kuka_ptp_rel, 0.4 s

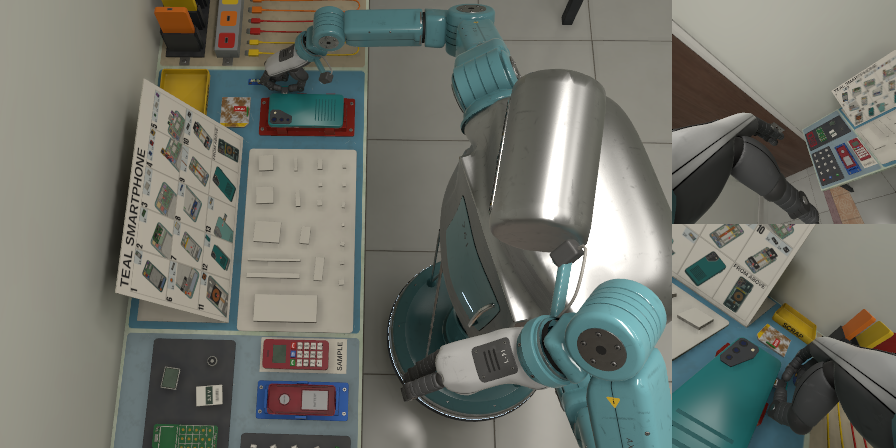R joints -21 44 28 96 55 -51 5, 357 -551 849, 5 13 -99, 94 -33 0, 5, tips 17 32 106, 18 61 108, 7 45 65. L joints 166 42 -82 97 121 -115 64, 256 198 1483, 0 0 -100, -100 0 0, 96, tips 15 12 123, 21 -106 124, 4 -106 125. Torso joints 364. Base. Camera 387 268 2296, -4 -32 -95, -97 24 -4

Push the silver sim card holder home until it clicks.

R: PTP_REL {A1 -1.78, A2 2.82, A3 2.93, A4 -0.53, A5 4.76, A6 -1.57, A7 -3.94}
R: GRIP(5.5)
R: SET_index({index_x 0.0, index_y 0.9, index_z 0.1})
R: SET_middle({middle_x 0.0, middle_y -0.7, middle_z 5.7})
